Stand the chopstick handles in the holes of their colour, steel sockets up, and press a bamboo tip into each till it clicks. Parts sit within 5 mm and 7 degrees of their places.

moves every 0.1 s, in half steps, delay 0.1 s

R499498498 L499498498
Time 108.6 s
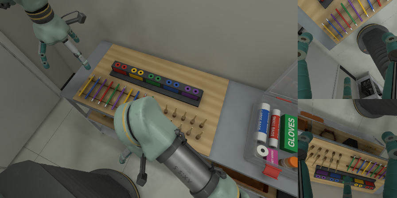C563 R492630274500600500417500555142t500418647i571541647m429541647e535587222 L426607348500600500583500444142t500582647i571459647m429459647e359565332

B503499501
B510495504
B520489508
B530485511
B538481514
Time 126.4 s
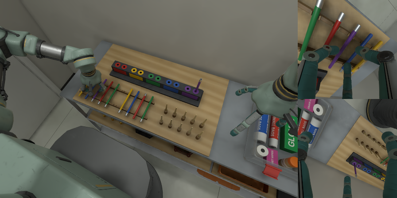C563 R572621296500600500406500534142t500418647i571541647m429541647e584579229 L423677359484598507423492437036t500526646i523487647m477487646e366594353

L499538498t500499500i498501500m502501500
L497534499t500494498i492505497m508505497
L497528499t500497499i496502498m503502499
L500518500t500493497i491505496m509505496
Lt500503502i504498502m497498502
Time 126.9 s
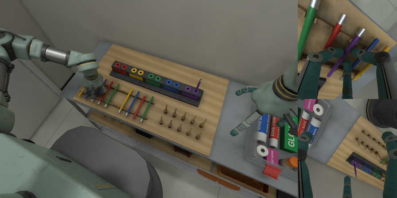C563 R572621296500600500406500534142t500418647i571541647m429541647e584580229 L423684359484598506423491437021t500519645i515491645m484491645e368598353

L499502498m497498502
Lt500505502i507496503
Li507496503
Li507496502
Lt500495500i496502500m503502500
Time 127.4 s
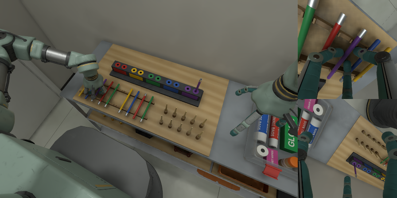C563 R572621296500600500406500534142t500418647i571541647m429541647e584579229 L423685359484599506423491437025t500523647i516491646m482489646e368599353

Li496502500
Lm503502500
Lt500498500i497502500
Lt500497499
Lt500496499i497502500
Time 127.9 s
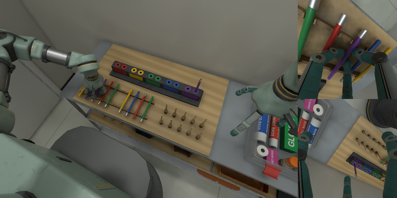C563 R572621296500600500406500534142t500418647i571541647m429541647e584580229 L424685359484599506423491437018t500518647i513492646m485491647e368599353

Lt500496499
Lt500496499i496502500
Lt500497499
Lt500498499
hold
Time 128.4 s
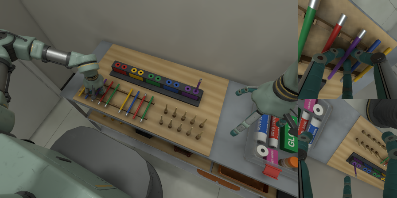C563 R572621296500600500406500534142t500418647i571541647m429541647e584579229 L424685359484599506422491437016t500516647i513492648m485491647e368599353

hold
L510474498
L528448496501498497500
L568422494501490491500e539474514
L607410489502476482500t500502500
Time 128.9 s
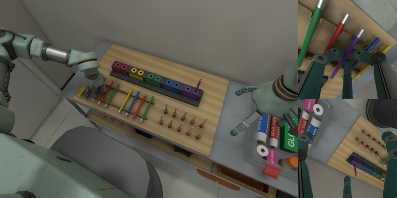C563 R572621296500600500406500534142t500418647i571541647m429541647e584580229 L426681359484599506423492437016t500516646i512492648m484492647e369598354

L636410487501458468500t500503501m502499500
L650420484499444456500t500504501i496503499
L654432485492434443500t500503501m503498500
L655442487487428435500i496502500m503498500
L655448488477428430500t500499499
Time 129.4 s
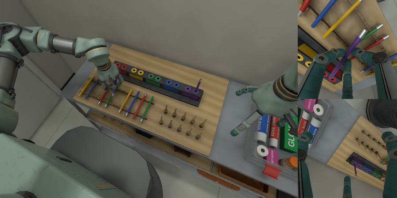C563 R572621296500600500406500534142t500418647i571541647m429541647e584579229 L454665356508600504446508416018t500520647i512493649m485491647e378596356

L656452490468432429500
L659458492457436428500
L659462493447440430500
L659468493435440432500
L656472495425442434500e560632472
